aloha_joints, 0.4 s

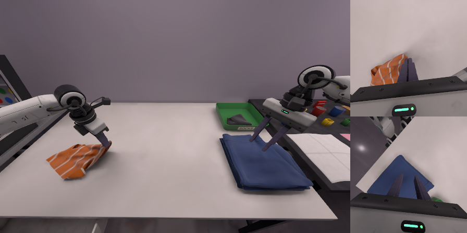R joints 94 65 -90 95 -74 93 -93, 438 -329 1002, -11 21 -97, 84 54 2, 40. L joints 78 59 -79 102 -100 88 10, 483 315 939, 9 1 -100, -52 -85 -6, 2. Torso joints 398. Base. Head 0 40. Camera 155 0 1376, 77 0 -64, 0 -100 0
[1.364, 1.032, -1.383, 1.774, -1.743, 1.541, 0.177, 0.01, 1.643, 1.142, -1.569, 1.659, -1.291, 1.623, -1.615, 0.31, 0.398, 0.000, 0.000, 0.000, 0.000, 0.698]

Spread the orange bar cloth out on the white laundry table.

[1.441, 1.043, -1.335, 1.866, -1.741, 1.599, 0.117, 0.00, 1.604, 1.088, -1.551, 1.559, -1.189, 1.599, -1.561, 0.31, 0.398, 0.000, 0.000, 0.000, 0.000, 0.698]
